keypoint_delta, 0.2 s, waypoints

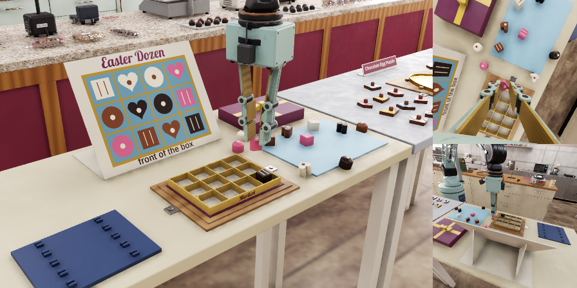R 90 412 944, 1 100 0, 80 -1 -60, 26. Base. Camera 503, 0 42 91, 100 0 0

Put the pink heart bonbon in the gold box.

R472501490507501503488501496 B500500500
